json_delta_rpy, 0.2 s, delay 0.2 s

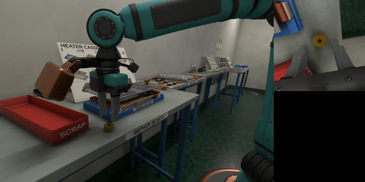R 231 597 49, 0 0 -100, -90 -44 0, 44. Camera -136 673 217, 89 -39 -25, -40 -92 3

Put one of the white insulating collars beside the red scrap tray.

{"arm": {"position": {"x": 20.9, "y": -1.2, "z": 19.9}, "rotation": {"roll": 0.0, "pitch": 0.1, "yaw": -17.9}}}
